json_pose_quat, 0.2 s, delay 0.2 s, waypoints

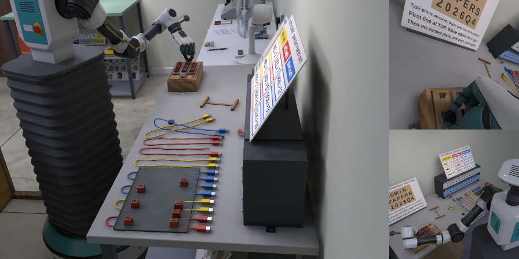R 523 -311 928, 0 -1 -100, -27 -96 1, 10, tips 16 29 124, 16 64 125, 7 45 63, -10 43 56, -22 42 51. Base. Camera -1095 -1349 1570, 74 47 -48, 51 -86 -7
{"arm": {"position": [0.523, -0.311, 0.928], "rotation": [0.003, 0.990, -0.138, 0.002], "gripper": 0.010, "thumb": [0.016, 0.029, 0.124], "index": [0.016, 0.064, 0.125], "middle": [0.007, 0.045, 0.063], "ring": [-0.010, 0.043, 0.056], "little": [-0.022, 0.042, 0.051]}, "base": [0.000, 0.000, 0.000]}

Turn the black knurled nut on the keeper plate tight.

{"arm": {"position": [0.523, -0.313, 0.931], "rotation": [0.003, 0.994, -0.108, 0.001], "gripper": 0.009, "thumb": [0.015, 0.028, 0.124], "index": [0.016, 0.065, 0.125], "middle": [0.007, 0.044, 0.064], "ring": [-0.010, 0.042, 0.056], "little": [-0.021, 0.041, 0.051]}}
